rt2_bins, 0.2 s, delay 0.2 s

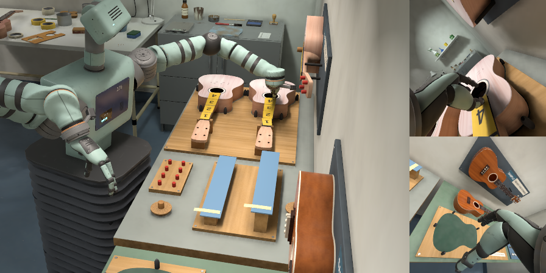R 381 -433 287, 0 0 -100, 97 -25 0, 81, tips 13 -10 103, 18 89 104, 3 90 105. L 460 655 84, -6 22 -97, 37 -90 -23, 8, tips 12 -40 103, 17 -85 105, 5 -37 58. Base. Camera 1005 -1164 934, -38 79 -49, 90 44 2

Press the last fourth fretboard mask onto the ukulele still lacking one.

0 128 128 128 128 128 128 0 128 128 128 128 128 128 128 128 128 128 115 128 128 128 128 217 128 128 128 128 128 128 128 128 128 128 128 128
